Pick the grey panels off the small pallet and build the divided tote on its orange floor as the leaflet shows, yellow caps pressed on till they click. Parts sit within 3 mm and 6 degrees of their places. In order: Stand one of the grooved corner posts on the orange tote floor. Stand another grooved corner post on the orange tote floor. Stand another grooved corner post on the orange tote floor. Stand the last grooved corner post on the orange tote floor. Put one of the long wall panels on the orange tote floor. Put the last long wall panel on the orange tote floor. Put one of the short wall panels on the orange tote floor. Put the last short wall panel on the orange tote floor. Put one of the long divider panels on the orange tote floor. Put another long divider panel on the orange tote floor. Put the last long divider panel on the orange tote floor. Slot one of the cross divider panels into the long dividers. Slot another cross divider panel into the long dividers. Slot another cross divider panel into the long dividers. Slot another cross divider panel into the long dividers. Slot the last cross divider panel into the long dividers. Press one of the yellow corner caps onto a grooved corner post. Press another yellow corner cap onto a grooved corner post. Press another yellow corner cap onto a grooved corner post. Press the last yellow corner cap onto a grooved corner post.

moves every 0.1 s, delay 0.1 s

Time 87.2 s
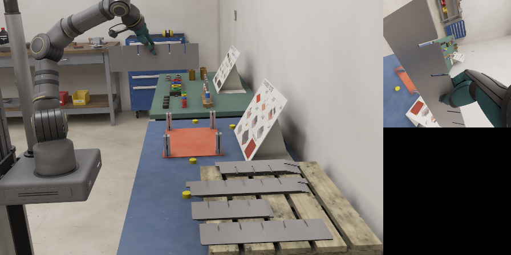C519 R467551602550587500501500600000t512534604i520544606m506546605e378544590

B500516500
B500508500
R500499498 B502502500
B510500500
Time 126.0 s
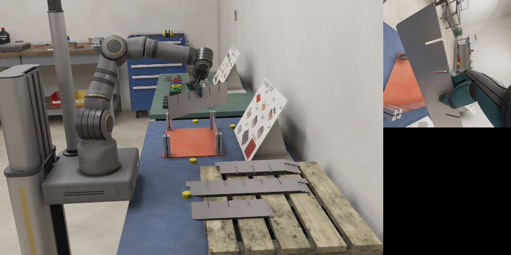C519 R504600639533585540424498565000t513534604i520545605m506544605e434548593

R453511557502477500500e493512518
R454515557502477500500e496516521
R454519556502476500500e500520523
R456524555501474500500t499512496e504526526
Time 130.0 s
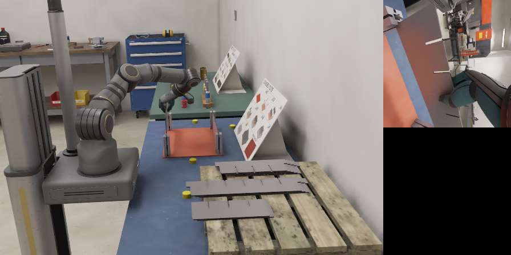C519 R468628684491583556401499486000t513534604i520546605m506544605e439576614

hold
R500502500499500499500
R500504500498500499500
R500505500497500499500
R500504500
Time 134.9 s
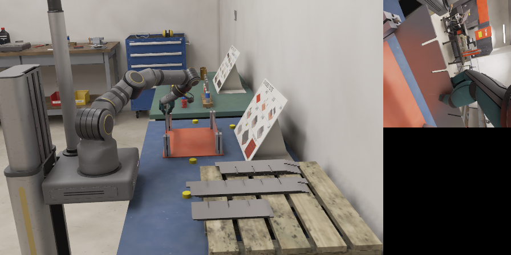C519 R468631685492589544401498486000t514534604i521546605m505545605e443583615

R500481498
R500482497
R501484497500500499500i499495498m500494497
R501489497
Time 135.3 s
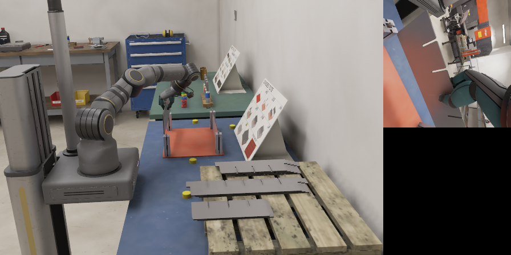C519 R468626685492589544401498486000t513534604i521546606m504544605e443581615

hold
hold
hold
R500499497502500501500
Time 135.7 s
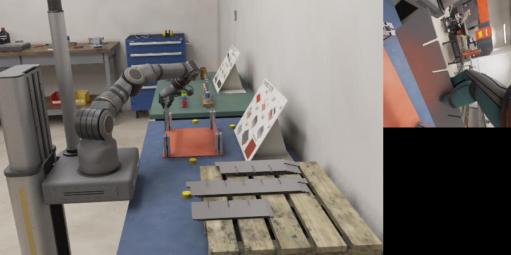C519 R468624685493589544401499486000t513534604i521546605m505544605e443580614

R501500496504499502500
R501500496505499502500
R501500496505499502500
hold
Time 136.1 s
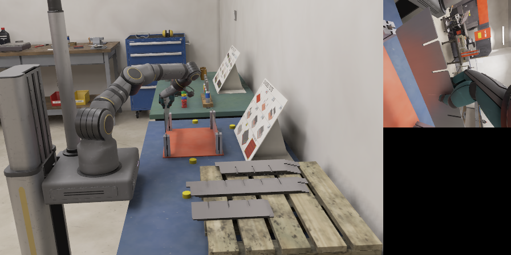C519 R468624684491588547401498485000t513534604i521546605m505544605e442579614

hold
hold
hold
R500501499500499500500
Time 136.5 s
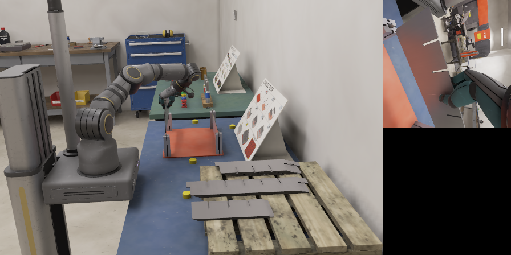C519 R468624684490586549401497485000t513534604i521546605m505544605e441578614

R500503499500498500500t498511495i498495498
R500505499
R500506499e503502500
R501505499e505501500
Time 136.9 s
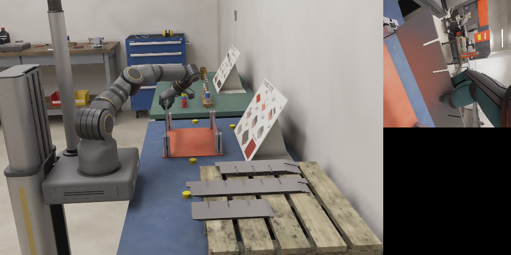C519 R468626684489586549401497483000t513534604i520546605m505544605e442579615

R501504499500499500500
R501504499
R500504500500500500500
hold
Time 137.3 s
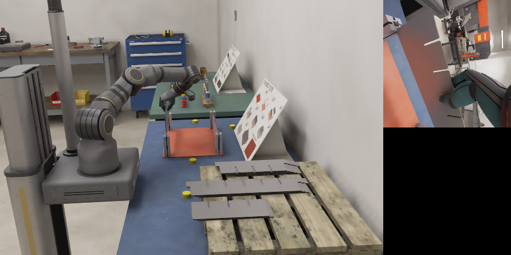C519 R468628684489587549402497482000t513534604i520546605m505544605e443580614

R500501499
hold
hold
hold
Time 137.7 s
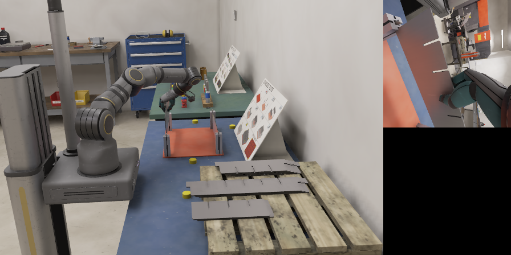C519 R468628684489587549402497483000t513534604i520546605m505544605e443580615

R500501500498500501500
R501504500497499502500
R501505500497499503500
R501505500497499502500t498510496m500493496
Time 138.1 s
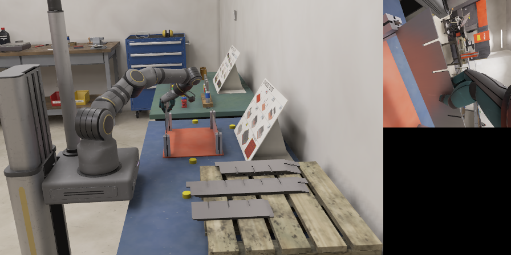C519 R468630684487588546402495482000t513534604i520546605m505544605e445583615

R499503500
R499502500498499500500
R499502499
R500503499499500500500
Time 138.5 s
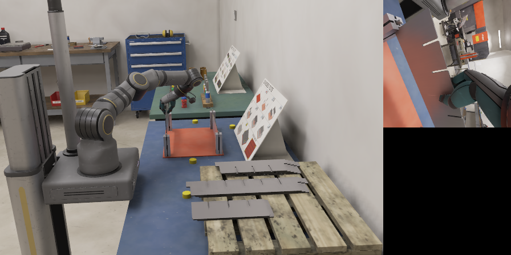C519 R468631685486588545402494482000t513534604i520546605m505544605e446584615

R500503499499500500500
R501504499498501500500
R501504500
R501504500
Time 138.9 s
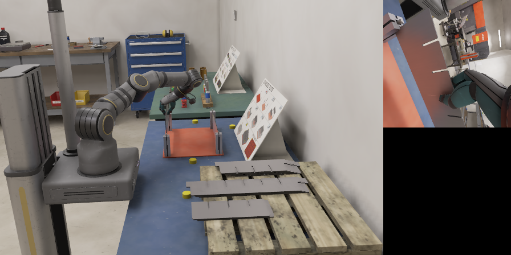C519 R468633685486589543402494482000t513534604i520546605m505544605e447586615

R500503500499500500500
R500502500
hold
hold
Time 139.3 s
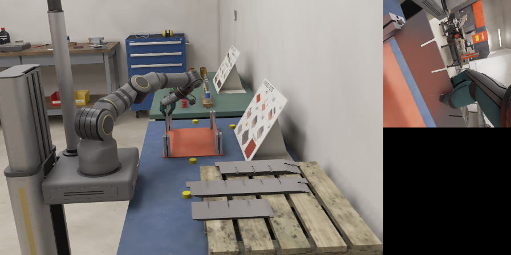C519 R468634685486590542402493482000t513534604i520546605m505544605e448587615

hold
R500497500499500500500
R500495501497500499500
R500492501496500499500
R500492501495500499500
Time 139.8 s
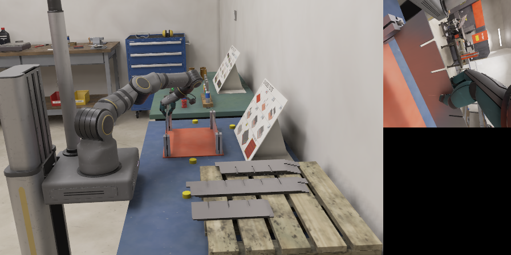C519 R468633685487591540402493482000t513534604i520546605m505544605e449588614

R500495500
R500499500
R499503499499500500500
R500505500
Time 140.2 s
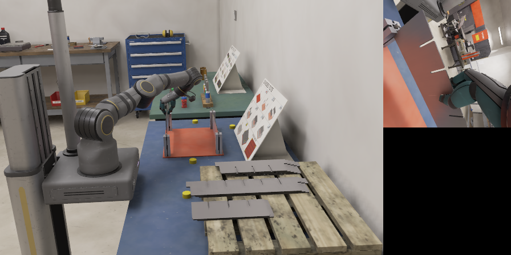C519 R468632685487592537402493483000t513534604i520546605m505544605e453592613

R500506500
R500506500
hold
hold
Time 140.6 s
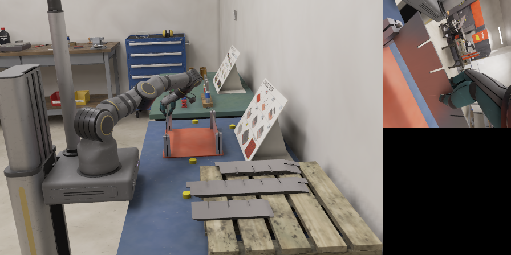C519 R468634685487592536402493483000t513534604i520546605m505544605e453593613

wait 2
R499495501
R500489501
R500484501
R500482500e510503494
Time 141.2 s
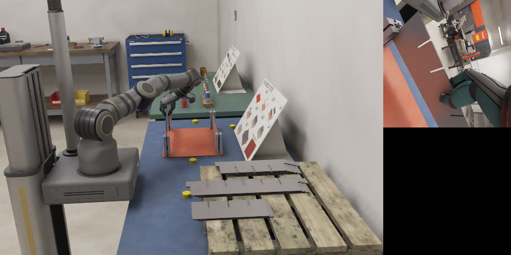C519 R468633685487592536402493483000t513534604i520546605m505544605e453593613

R499481498e507499496
R499480497
R500482497500500499500e496492500
R500485497499500498500e493489501
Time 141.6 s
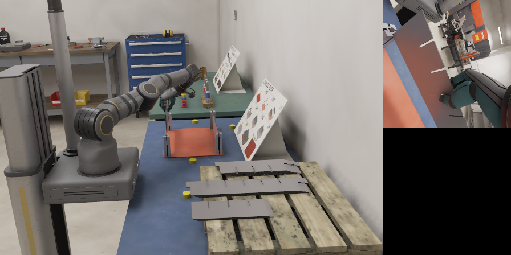C519 R468627685488592536402494483000t512534604i520546605m505544605e456592611

R500490497e493491502
Re496494500
hold
hold
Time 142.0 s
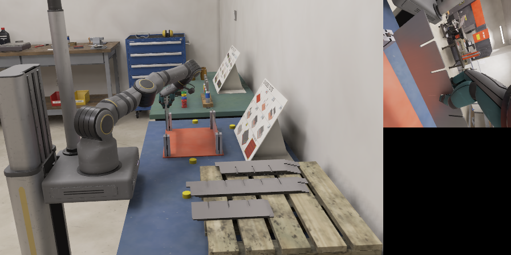C519 R468624685489593535402495483000t512534604i520546605m505544605e454590612

hold
hold
hold
R501500498502500501500
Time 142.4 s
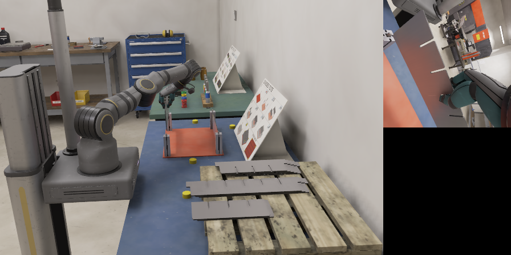C519 R468624685489593535402495483000t512534604i520546605m505544605e454590612

R501502497504500502500
R500504496504501502500
R500505496
R500504497
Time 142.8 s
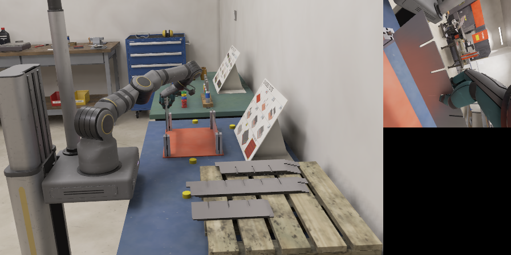C519 R468625684488591539402494483000t512534604i520546605m505544605e448586614

R500504498501500500500
R500504499i499494498
R499504499
R500504499
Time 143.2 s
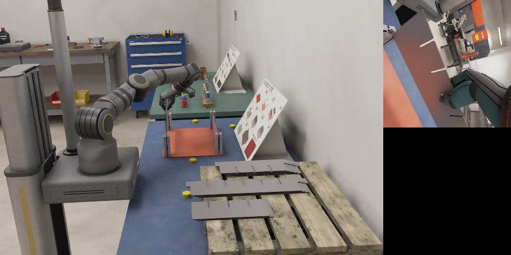C519 R468627684488591540402494483000t512534604i520545605m505544605e447586615

R500504499
hold
R501501499
hold
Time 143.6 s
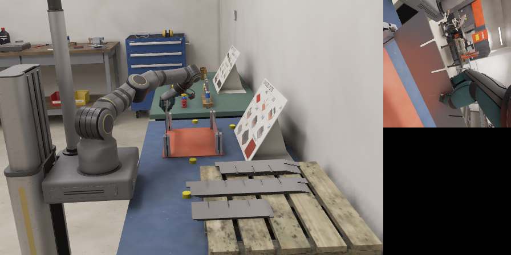C519 R468628684488591540402494483000t512534604i520545605m505544605e447587615

hold
R500499499
hold
R500500499
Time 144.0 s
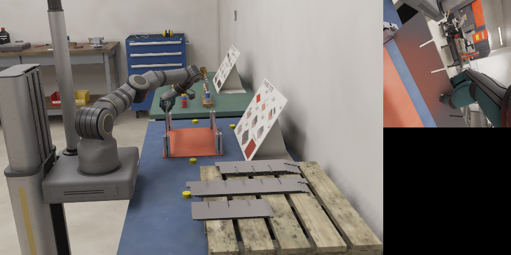C519 R468628684488591540402494483000t512534604i520545605m505544605e447587615

R500503500499499501500
R500504500498499501500t499510497m499494497
R500504500497499501500
R500503500
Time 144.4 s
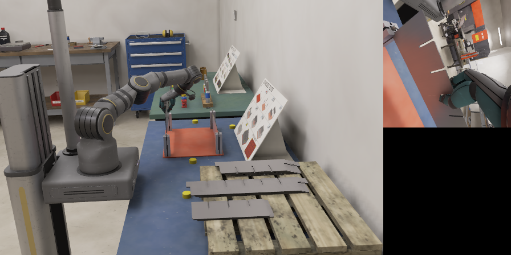C519 R468630685487591538402493483000t512534604i520545605m505544605e449589614

R499502499498499500500
R499502499
R499502499e515512493
R500503499499500500500
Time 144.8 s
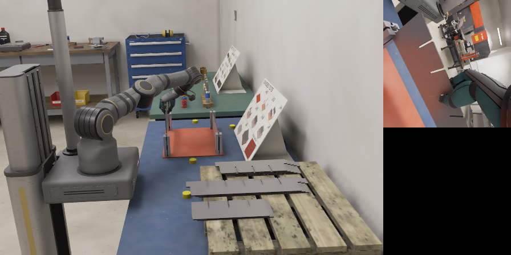C519 R468631685486592536402493482000t512534604i520545605m505544605e453592613

R501502499e505505499
R501501498499501500500e497499502
hold
hold
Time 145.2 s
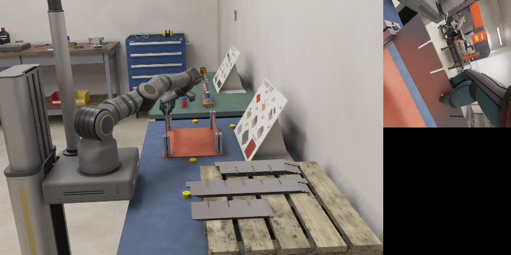C519 R468632685486593535402492482000t512534604i520545605m505544605e455594612

hold
hold
hold
R500497498
hold
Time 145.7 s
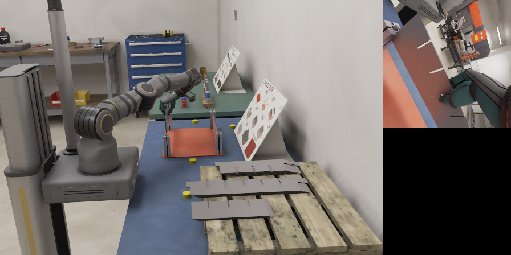C519 R468633685486593534402492483000t512534604i520545605m505544605e454594613

hold
R500497498499500500500
hold
hold
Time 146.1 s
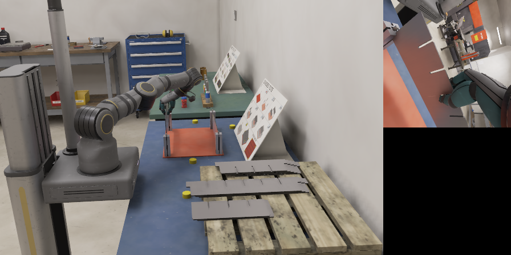C519 R468632685486593534402492483000t512534604i520545605m505544605e455594612

Rt500511496i499494497
hold
R500498499501500500500
R500495498
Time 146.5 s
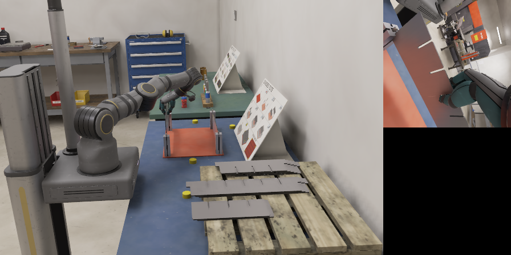C519 R468632685486593534402492483000t512534604i520545605m505544605e455594612

R500492498502500500500
R500491497502500500500
hold
R500499498501500500500
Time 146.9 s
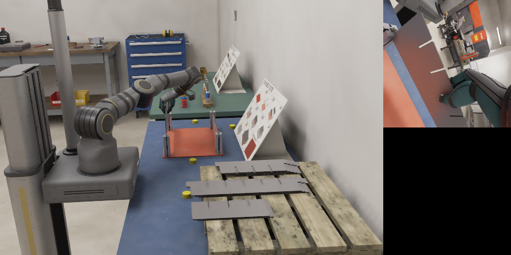C519 R468630684486593535402492483000t512534604i520545605m505544605e452591613

R500503499
R500506499
R501505499
hold
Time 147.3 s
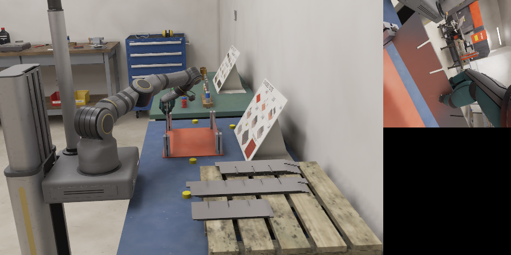C519 R468631684486592536402492483000t512534604i520545605m505544605e450591614

hold
hold
R500496498500500499500
R499492498500501498500
R499489498501501497500
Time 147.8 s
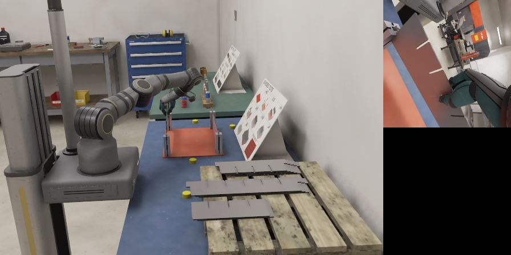C519 R468632684487592536402493483000t512533604i520545605m505544605e450591614

R499488497501501497500
R500490498500501497500
hold
R501497499499501498500
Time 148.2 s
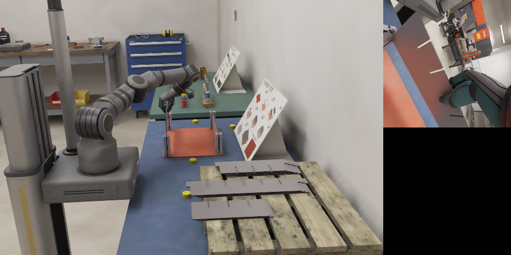C519 R468628684490593536401496484000t512533604i520545605m505544605e446587616

R501500499498501499500
R501501499
R501503499498500500500
R500503499
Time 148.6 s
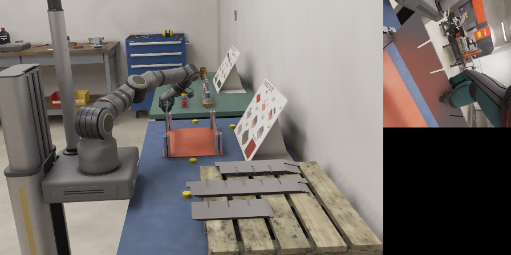C519 R468629684492593535401497485000t512533604i520545605m505544605e446587615

R500504499
R499505500499499500500
R499505500498499500500
Rt501511495m500495497
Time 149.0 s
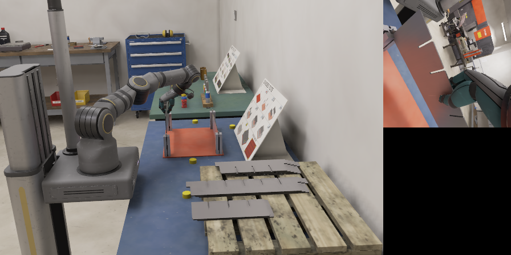C519 R468631684492594533401497485000t512533604i520545605m505544605e448589615

hold
hold
hold
hold
R501495498502500500500
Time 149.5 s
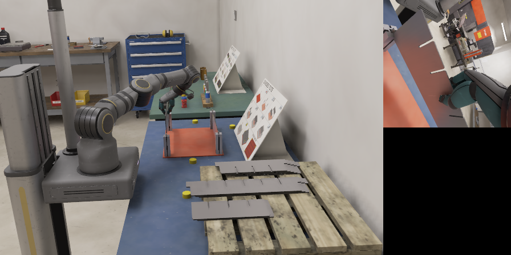C519 R468631685491594532401496484000t512533604i520545605m505544605e450591614

R501490497504500500500
R500486496506500501500
R499484496507500501500
R499482496507500501500e486481501
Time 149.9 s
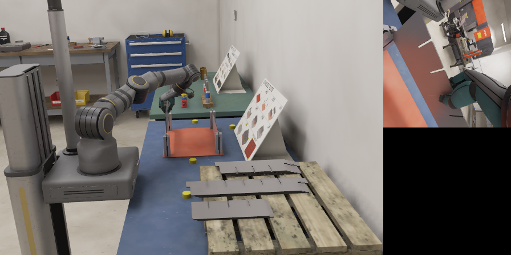C519 R468629684491593536401496484000t513533604i520545605m505544605e447588615

R500481496507500500500e488481499
R500480495506500500500e491482498
R500482495506500500500
R500487496
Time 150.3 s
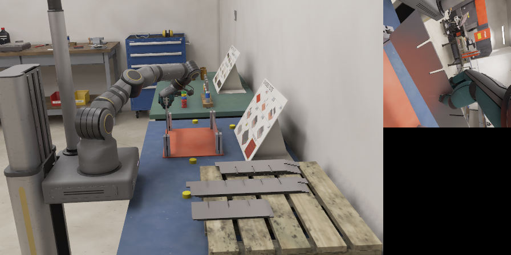C519 R468622683491589544401497484000t513533604i520545605m505544605e441580615

hold
R500496499
hold
hold
